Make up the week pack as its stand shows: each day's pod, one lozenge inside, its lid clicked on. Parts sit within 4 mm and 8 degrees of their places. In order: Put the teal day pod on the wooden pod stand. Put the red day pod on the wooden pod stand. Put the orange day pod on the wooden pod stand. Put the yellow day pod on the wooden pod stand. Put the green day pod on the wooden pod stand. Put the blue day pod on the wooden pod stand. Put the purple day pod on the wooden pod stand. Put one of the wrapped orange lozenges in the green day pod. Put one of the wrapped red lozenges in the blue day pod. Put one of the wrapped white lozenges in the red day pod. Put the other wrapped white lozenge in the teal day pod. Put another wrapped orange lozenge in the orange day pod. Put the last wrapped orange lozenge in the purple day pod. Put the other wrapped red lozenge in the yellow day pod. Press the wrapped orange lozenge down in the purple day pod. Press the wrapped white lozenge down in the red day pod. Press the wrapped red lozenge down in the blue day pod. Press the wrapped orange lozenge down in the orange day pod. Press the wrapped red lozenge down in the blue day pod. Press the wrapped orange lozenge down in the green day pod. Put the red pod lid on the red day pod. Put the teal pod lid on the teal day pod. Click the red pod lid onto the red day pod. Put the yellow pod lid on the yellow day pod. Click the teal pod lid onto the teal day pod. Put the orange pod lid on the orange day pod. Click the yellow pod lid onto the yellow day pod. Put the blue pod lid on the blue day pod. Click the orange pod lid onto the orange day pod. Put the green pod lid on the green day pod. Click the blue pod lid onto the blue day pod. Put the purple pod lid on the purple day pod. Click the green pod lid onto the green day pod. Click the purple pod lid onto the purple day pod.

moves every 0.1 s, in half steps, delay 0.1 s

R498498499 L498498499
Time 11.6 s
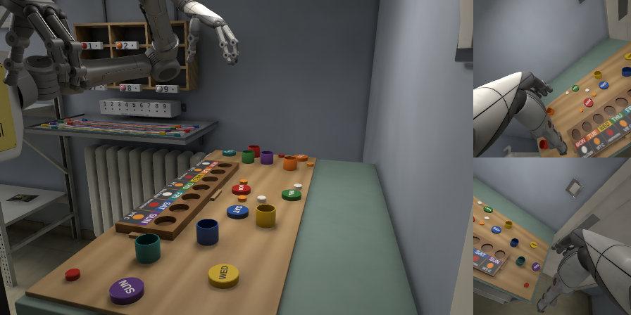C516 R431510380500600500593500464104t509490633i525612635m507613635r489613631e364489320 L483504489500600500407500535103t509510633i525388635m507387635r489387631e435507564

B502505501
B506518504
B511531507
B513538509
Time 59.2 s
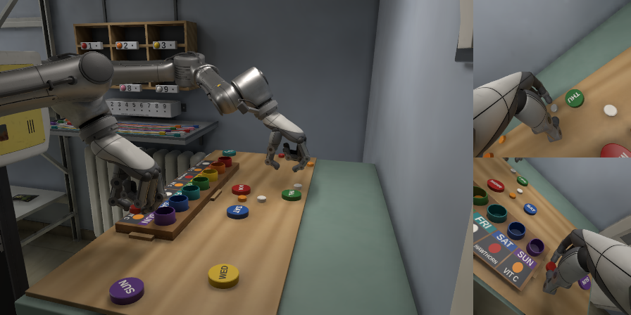C516 R456571402484599501598516486008t517534622i519568623m507547573r489545566e387521335 L537574465498600500404498529018t516473622i517425623m507453580r489456571e462514546

R548498586503488510500 L533538505
R545498583503490510500 L511528503
R538498566502492508500 L500514500499500496500
R527498550502494506500
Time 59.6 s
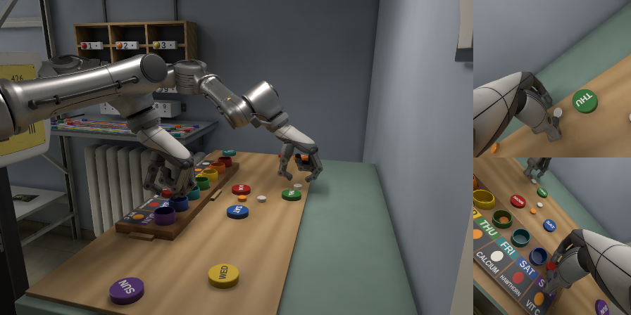C516 R466571420475597501597525494008t517534622i519568623m507547573r489545566e403521350 L542581465500600500404500529018t516473622i517425623m507453580r489456571e462519544

R515504529 L496498499
R505508509
hold
R498502499
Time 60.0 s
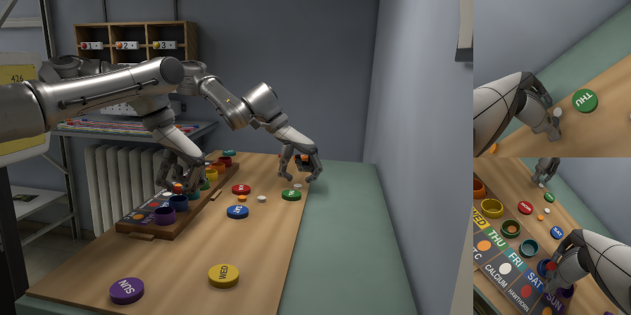C516 R469572424474597501597526496008t517534622i519568623m507547573r489545566e406522354 L542581465501600500404501529018t516473622i517425623m507453580r489456571e462519544

hold
hold
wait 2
R497498497
R494498495 L497498497
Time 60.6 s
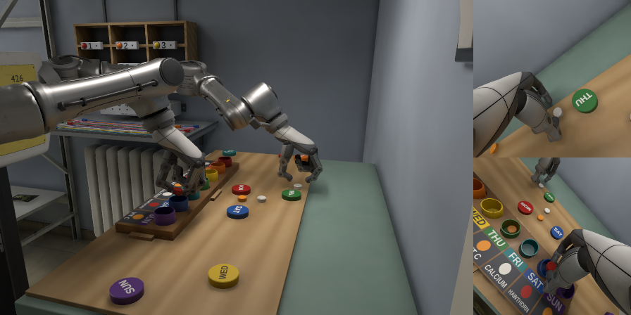C516 R469572424475597501597525496008t517534622i519568623m507547573r489545566e406522353 L542581465501600500404501529018t516473622i517425623m507453580r489456571e462519544

hold
hold
L496496501
hold
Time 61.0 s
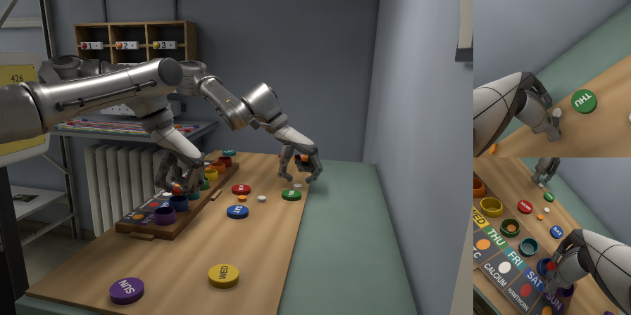C516 R468572423475597501597525496008t517534622i519568623m507547573r489545566e405522353 L542581465501600500404501529018t516473622i517425623m507453580r489456571e462519544

R498500501 L496502501
R500506500 L496514499
R500510500t500502500i500499500 L495522497t500496500i500503500
Rt500501500i500499500 L496520499t501495500i501505500
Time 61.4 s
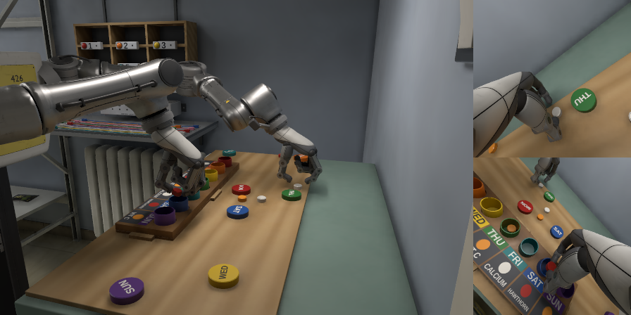C516 R469573423474597501597526496008t517534622i519568623m507547573r489545566e405523353 L541583465501600500404501529018t516473622i517425623m507453580r489456571e462521544

Rt500499500i500501500 L498514499t501495500
L498506499t501495500i501505500
Rt500499500i500501500 Lt501495500i500504500
Rt500498500i500501500 Lt501495500i500505500
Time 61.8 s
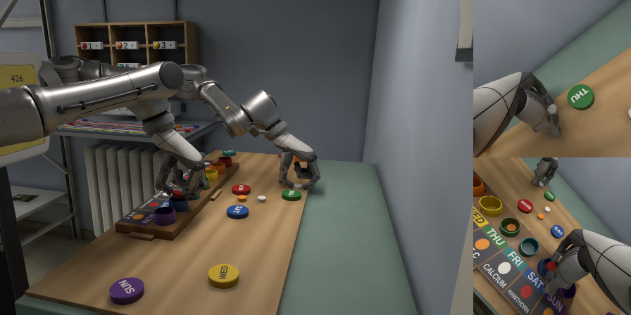C516 R469574424475597501597525496010t517533622i518570624m507547573r489545566e405523353 L541585465501600500404501528009t517468623i518430624m507453580r489456571e462522544

R498496501i500502500 Lt500499500i500501500
R498488501 L496502501t500497499i500503499m500500498r500500498
R498484501t500499500m500500502r500500501 Lm500500497r500500497
Rt500499500m500500504r500499503 Lt500496499i500504499m500500496r500500497
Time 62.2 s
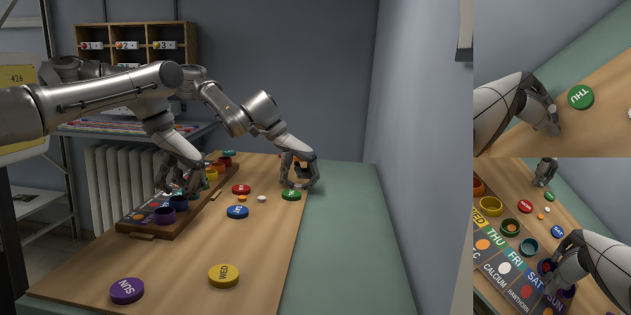C516 R469573424475597501597525496012t516531622i518572624m507547574r489545566e406522353 L541585465501600499404501529008t517466623i518431624m507453579r489456570e462522544

R498496499i499500500m500500505r500499504 L496496501m500500497r500500497
Rt500499500m500500504r500499504 L496484501
L493468504t500497499i501504499m500500498r500499498
Rm500500502r500500502 L481452512501500502500
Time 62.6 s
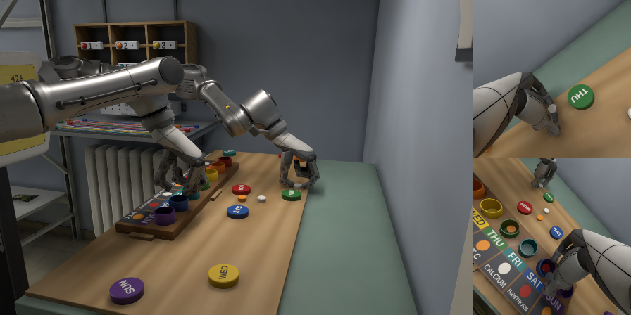C516 R469572424474597501597526496013t516530622i518572624m507547579r489543570e406522353 L541584465501600500404501529007t517466622i518431624m507453576r489456567e462520545

Re501506502 L464446525502500506500e493460527
L444446537503500510500e488456543
R503496503500502500500t500497500i500503500 L431456548503500512500e482460553
R513496509499506498500 L426474553503500512500
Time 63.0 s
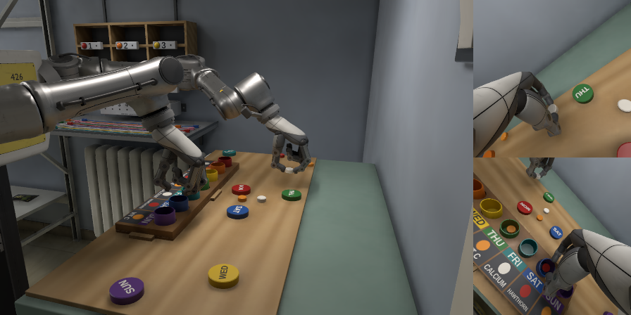C516 R469572424474597501597526495014t516530622i518572624m507547580r489543571e406522354 L532573472497600501404497528007t517466622i518431624m507453574r489455566e458511556

R532494516498514494500 L423488558504500513500
R555494525497522490500 L421496559505500515500
R572498531494530487500 L423498556504500513500
R579498535494534485500 L423500556504500513500
